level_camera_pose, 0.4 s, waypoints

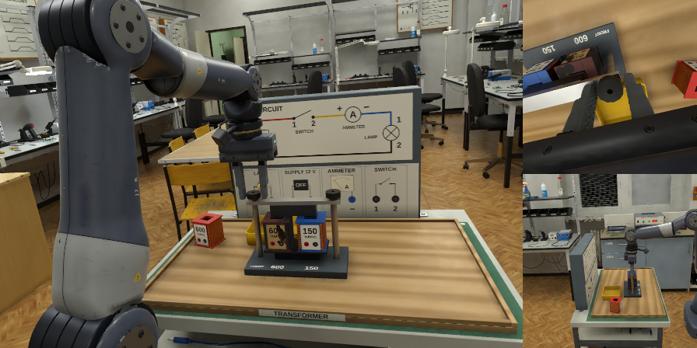R -43 258 772, 1 100 0, -97 1 23, 36. Camera 1294, -3 27 96, 99 10 0
R489564443501600500403501523036

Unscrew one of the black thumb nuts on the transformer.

R489564443500600500458500591036
